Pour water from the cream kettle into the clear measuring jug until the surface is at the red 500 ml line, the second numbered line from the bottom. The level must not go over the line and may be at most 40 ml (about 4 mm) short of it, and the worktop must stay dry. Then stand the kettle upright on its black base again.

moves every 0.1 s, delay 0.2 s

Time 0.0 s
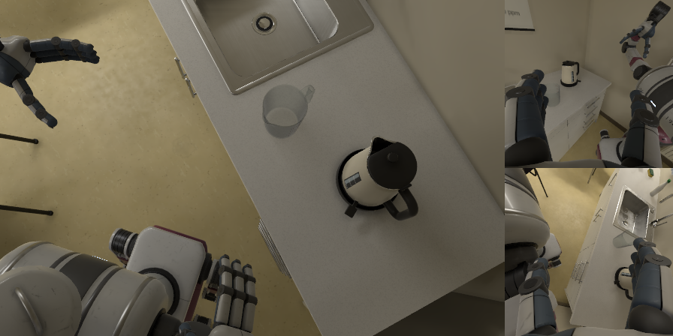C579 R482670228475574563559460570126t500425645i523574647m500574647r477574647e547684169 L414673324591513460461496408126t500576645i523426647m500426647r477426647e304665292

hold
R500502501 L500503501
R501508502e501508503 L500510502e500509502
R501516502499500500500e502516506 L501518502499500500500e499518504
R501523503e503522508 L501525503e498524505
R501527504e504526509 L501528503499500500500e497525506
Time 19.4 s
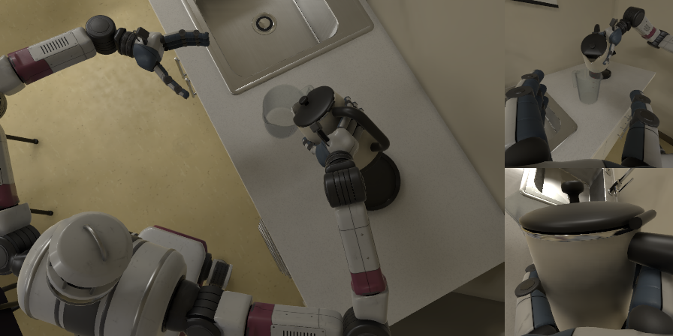C579 R547731323505564577572444541126t500424644i523565648m500568648r477570647e558720204 L463727361595508469468508406126t500576645i523426647m500426647r477426647e345711331

R497493501495501491500
R496493501495501490500
R496493501495501490500
R495493501494500490500
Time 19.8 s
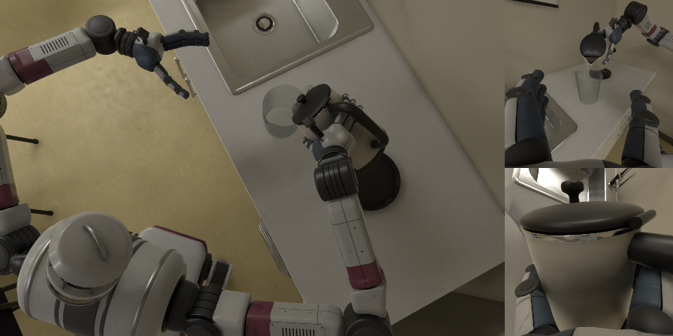C579 R547729324512567573567440543126t500424644i523565648m500568649r477570647e558717208 L463727361595508469468508406126t500576645i523426647m500426647r477426647e345711331

R496493501494500490500
R495493502495500491500
R494493502495500491500
R494493501495500491500
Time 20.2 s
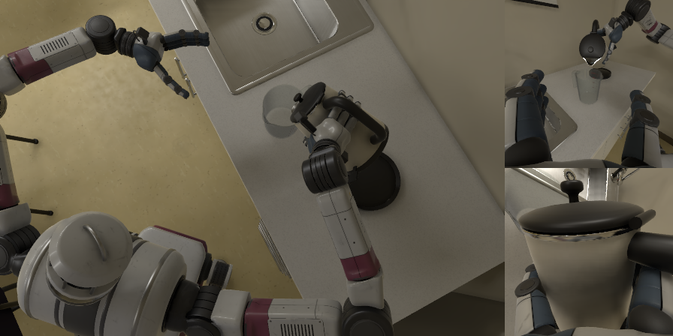C579 R545728325521570568559435548126t500424644i523565648m500568649r477570647e556711213 L463727361595508469468508406126t500576645i523426647m500426647r477426647e345711331

R495493500495500492500e498494511
R496494500495500493500t500527508m500492502e498495511
R496495501496500493500e497492508
R496493501497500493500t500529508i500479502e497491505
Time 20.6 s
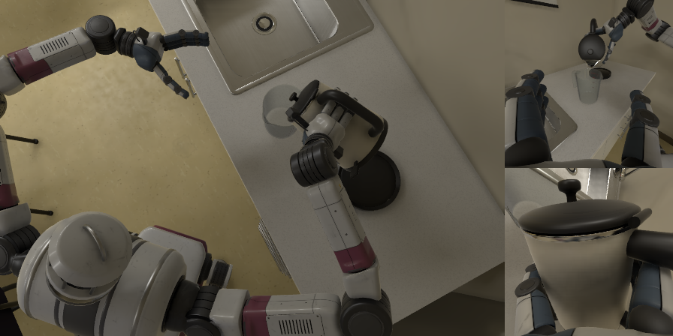C579 R544727326527571565554433551125t500423644i523562649m500566649r477569647e556708216 L463727361595508469468508406126t500576645i523426647m500426647r477426647e345711331

R495493500497500494500i500483502m500498501r500491503e497492506
R496495500497500495500t500528506i500485501m500491501r500489504e497492505
R498505503498500498500t500525500i500497498m500490500r500489503e498496504
R499504503498500499500t500518499i500500498m500490500r500492502
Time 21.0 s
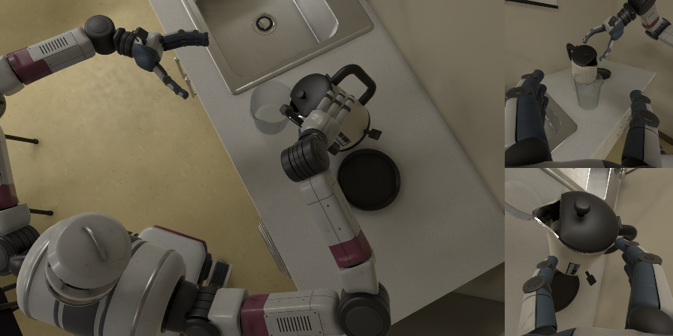C579 R542725326532572562549431554096t500447651i523544651m500561651r477562650e554705220 L463727360595508469468508406126t500576645i523426647m500426647r477426647e345711331

R499500501498500498500t500484494i500512496m500509496r500508496
Rt500482494i500505497m500510496r500510495 L499497499
Rt500488494m500508496r500509495
R500501500t500501497m500501498r500502498
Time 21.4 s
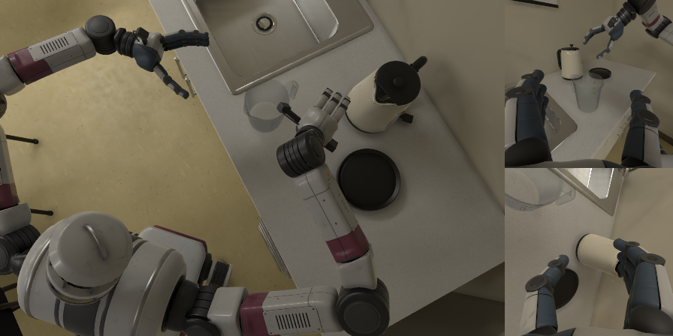C579 R542725327534572560547431555086t500453650i523548648m500556650r477559650e553703221 L463727360595508469468508406126t500576645i523426647m500426647r477426647e345711332

R500500500t500507498i500496499m500498499r500497499
Ri500495500m500496500r500495500
R501499499501500501500t500502500i500495500m500496500
R503501498503500504500t500499500i500495500m500495500r500495500
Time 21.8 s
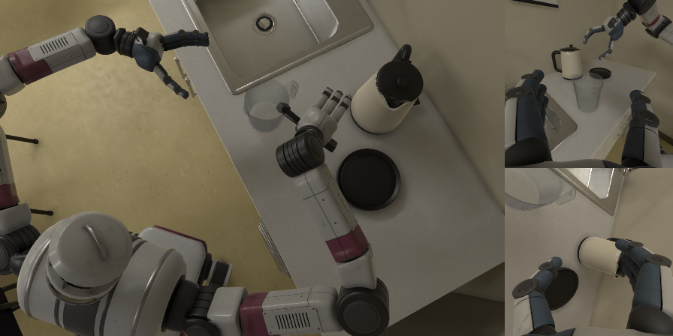C579 R542726327534572560547431556091t500450645i523546646m500559647r477562647e553703222 L463727361595508469468508406126t500576645i523426647m500426647r477426647e345711332

R506504497505500508500i500495500m500495500r500495500
R508506495507500511500i500495500m500495500r500495500
R509506494508500513500t500501500i500495500m500495500r500495500
R508505495507500512500t500502500i500495500m500495500r500495500
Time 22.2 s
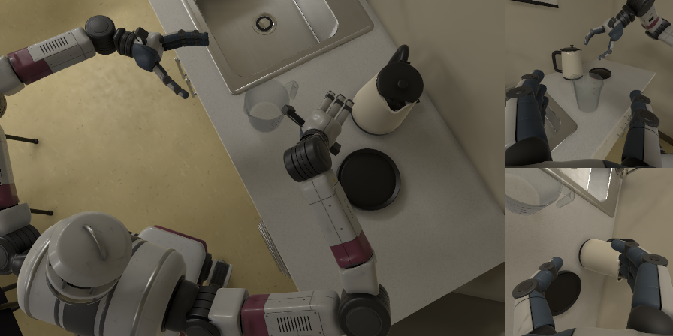C579 R544727326527571565554433551087t500449645i523540647m500553647r477556647e555708217 L463727361595508469468508406126t500576645i523426647m500426647r477426647e345711332

R507503496506500510500t500503500i500495500m500495500r500495500
R505502497505500507500t500503500i500495500m500495500r500495500 L500500500
R504502498504500505500t500503500i500495500m500495500r500495500
Rt500503500i500495500m500495500r500495500
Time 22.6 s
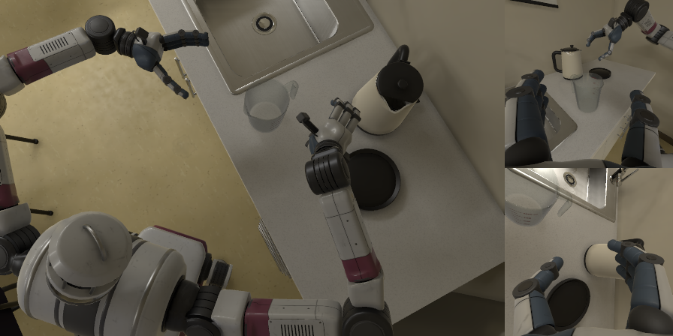C579 R547729325516568572564438545079t500451645i523535647m500548647r477551647e557715210 L463727361595508469468508406126t500576645i523426647m500426647r477426647e345711332

R500500499500500501500t500504500i500495500m500495500r500495500
Rt500504500i500495500m500495500r500495500
Rt500504500i500495500m500495500r500495500
Rt500505500i500495500m500495500r500495500
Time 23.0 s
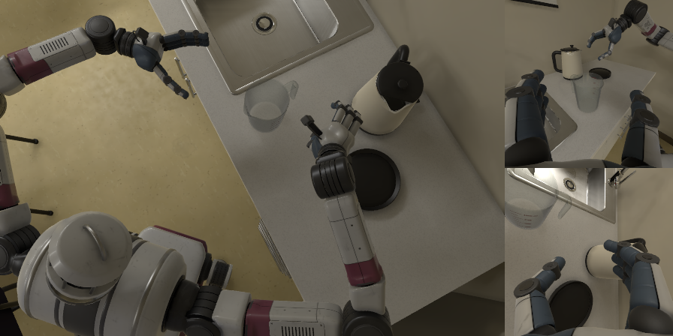C579 R547729324514567572566439544070t500454645i523530647m500542647r477545647e558716209 L463727361595508469468508406126t500576645i523426647m500426647r477426647e345711332

Rt500505500i500495500m500495500r500495500
R501500501t500505500i500495500m500495500r500495500
Rt500505500i500495500m500495500r500495500
Rt500505500i500495500m500495500r500495500
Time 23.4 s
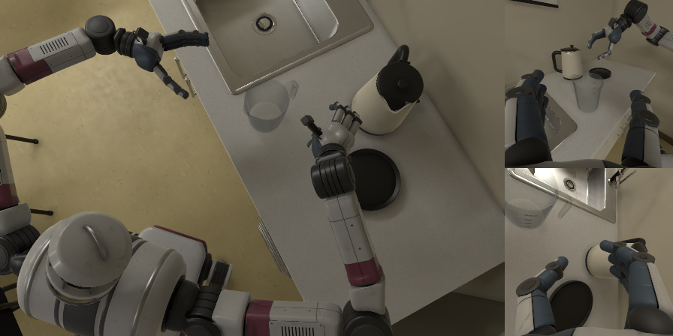C579 R547729324515567572565439544060t500459645i523524647m500537647r477540647e558716209 L463727361595508469468508406126t500576645i523426647m500426647r477426647e345711332

R500500500t500505500i500495500m500495500r500495500
Rt500505500i500495500m500495500r500495500
Rt500505500i500495500m500495500r500495500
Rt500505500i500495500m500495500r500495500
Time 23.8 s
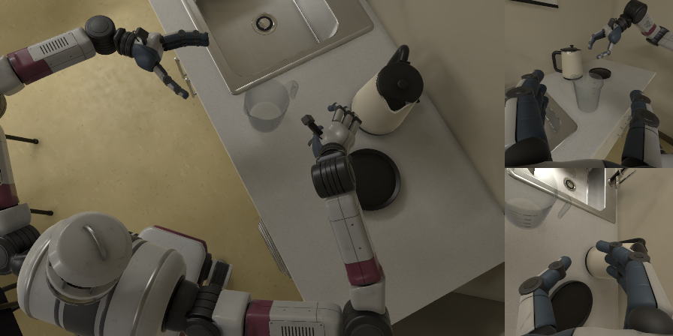C579 R547729325515567572565439544051t500463645i523519647m500532647r477535647e558716209 L463727361595508469468508406126t500576645i523426647m500426647r477426647e345711332

Rt500505500i500495500m500495500r500495500
Rt500505500i500495500m500495500r500495500
Rt500505500i500495500m500495500r500495500
Rt500505500i500495500m500495500r500495500
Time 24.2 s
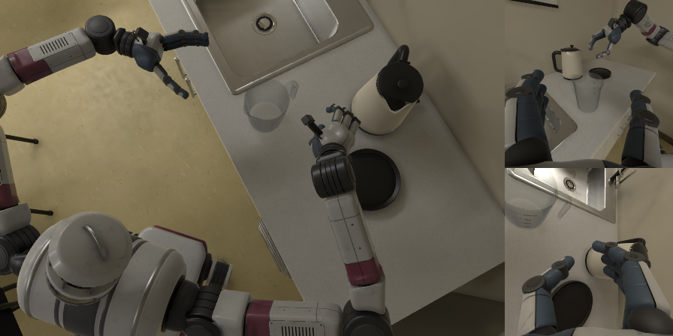C579 R547729325515567572565439544039t500469645i523513647m500525647r477529647e558716209 L463727361595508469468508406126t500576645i523426647m500426647r477426647e345711332

Rt500505500i500495500m500495500r500495500
Rt500505500i500495500m500495500r500495500
Rt500505500i500495500m500495500r500495500
Rt500505500i500497500m500495500r500495500
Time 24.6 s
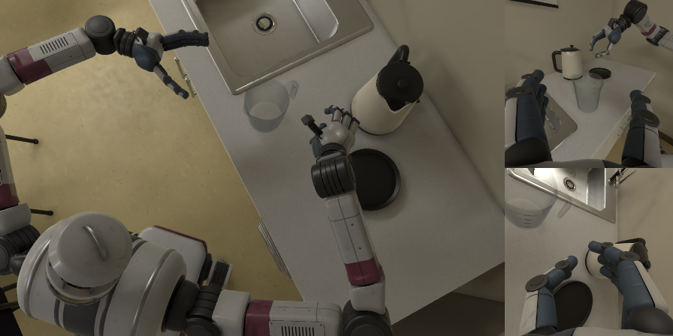C579 R547729325515567572565439544028t500474645i523507647m500520647r477523647e558716209 L463727361595508469468508406126t500576645i523426647m500426647r477426647e345711332

Rt500505500m500495500r500495500
Rt500505500m500495500r500495500
Rt500505500m500495500r500495500
Rt500505500m500495500r500495500
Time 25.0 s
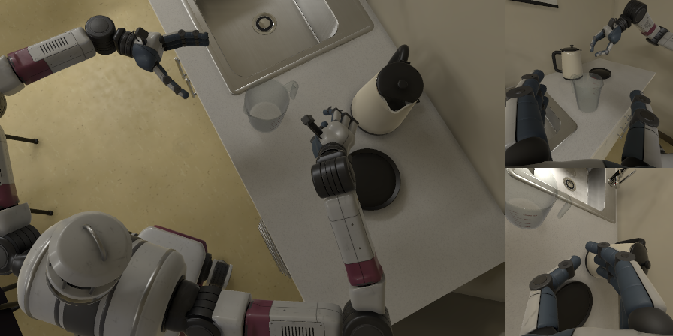C579 R547729325515567572565439544017t500480645i523504647m500514647r477517647e558716209 L463727361595508469468508406126t500576645i523426647m500426647r477426647e345711332

Rt500505500m500495500r500495500
Rt500505500m500495500r500495500
Rt500505500m500494500r500495500
Rt500505500r500495500
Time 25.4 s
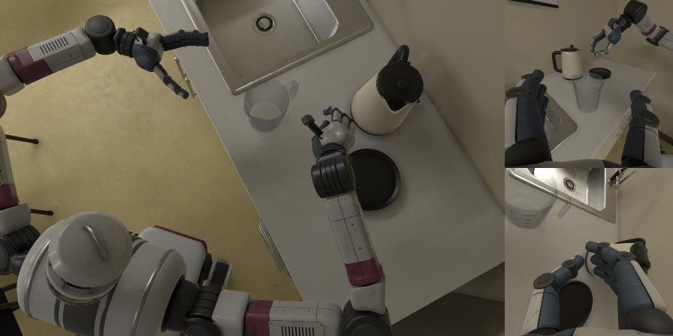C579 R547729325515567572565439544006t500485645i523504647m500509647r477512647e558716209 L463727360595508469468508406126t500576645i523426647m500426647r477426647e345711332

R501500499501500501500t500493500i500514500m500511500r500508500
R504501498501500502500t500483500i500522500m500515499r500517500
R508502496502501504500t500475500i500528500m500522500r500520500
R512504494503501506500t500472500i500529500m500525501r500523501
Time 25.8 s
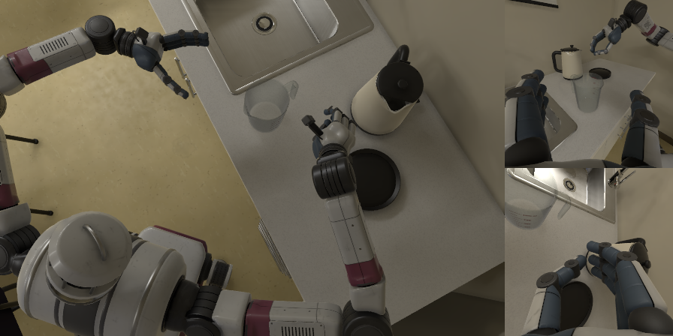C579 R548729324514567573566439544013t500483645i523514647m500513647r477515647e558717209 L463727360595508469468508406126t500576645i523426647m500426647r477426647e345711332

R517505492505501509500t500470500i500526501m500529501r500529500
R521505490506501510500t500470500i500530500m500532501r500532500
R523506489506501511500t500469499i500528499m500533499r500531499
R523507489506501512500t500470497i500526498m500529498r500527498
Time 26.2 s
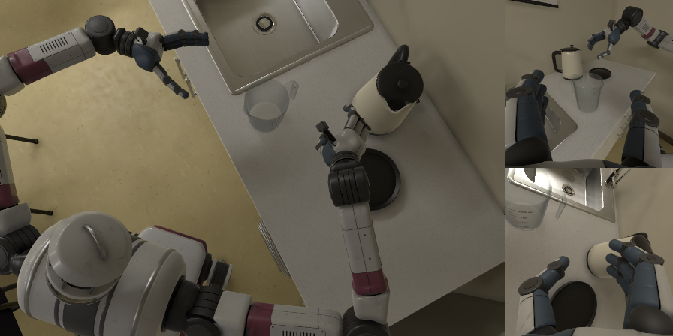C579 R555731321507563577574445539075t500451646i523547648m500544648r477546648e558723202 L463727361595508469468508406126t500576645i523426647m500426647r477426647e345711332

R524507490507502513500t500471492i500527493m500529492r500527493
R524508492507502512500t500471486i500530486m500529487r500529486
R524509494506501512500t500472481i500531483m500530483r500529484
R525509496506501512500t500481485i500522486m500522486r500522486
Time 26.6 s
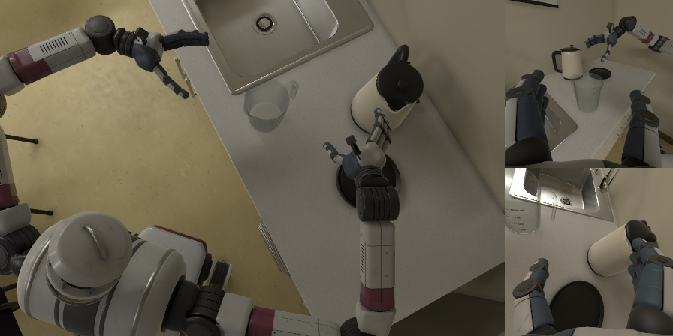C579 R565734317498556583584456532126t500418641i523580642m500580642r477580642e558731195 L463727360595508469468508406126t500576645i523426647m500426647r477426647e345711332

R526510498507502512500t500486488
R525511499507502512500t500493493
R526512501507502512500
R527512504506502512500
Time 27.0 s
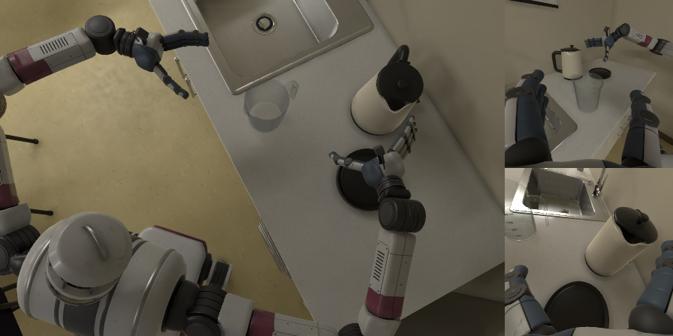C579 R575738316490547588591469527126t500399626i523602629m500602629r477601629e558734192 L463727360595508469468508406126t500576645i523426647m500426647r477426647e345711332

R527513506506501512500t500499499
R527514508507501512500
R526514508507502512500
R525513508506502511500
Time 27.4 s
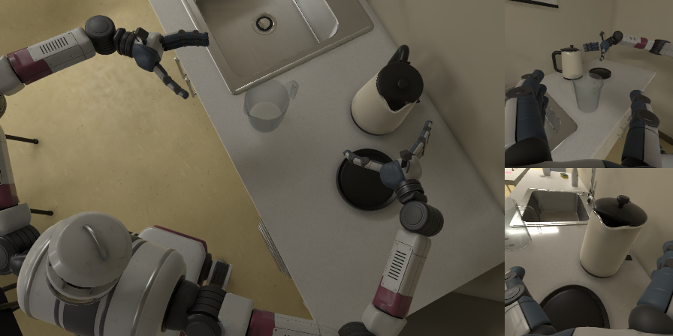C579 R585743318485537591595482523126t500399625i523602629m500602629r477601629e558733194 L463727360595508469468508406126t500576645i523426647m500426647r477426647e345711332

R522511507506502510500
R518509506505502508500
R514506505504502506500
R510504504503501504500
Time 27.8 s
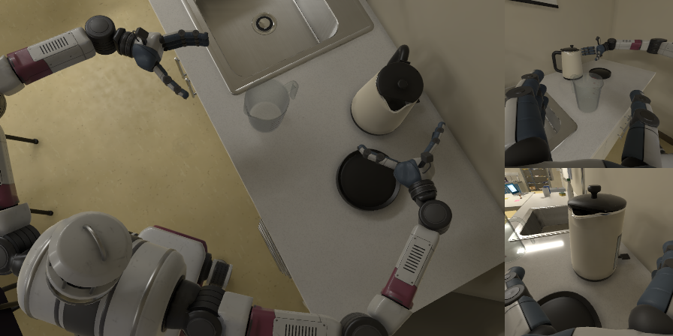C579 R596748321482526595598495520126t500399625i523602629m500602629r477601629e559731201 L463727361595508469468508406126t500576645i523426647m500426647r477426647e345711332

R505503502501500503500
hold
hold
hold
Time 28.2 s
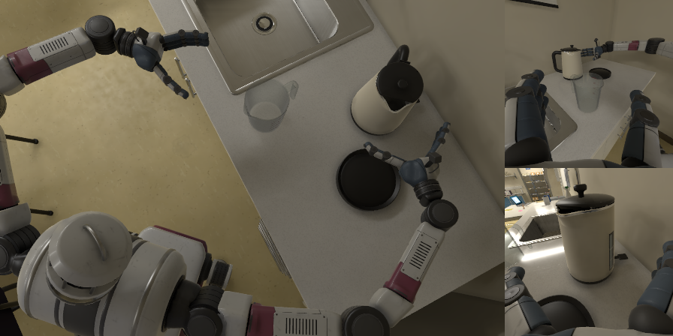C579 R599749323481523596598500519126t500399625i523602629m500602629r477601629e560731205 L463727361595508469468508406126t500576645i523426647m500426647r477426647e345711332

R501500500
hold
hold
hold
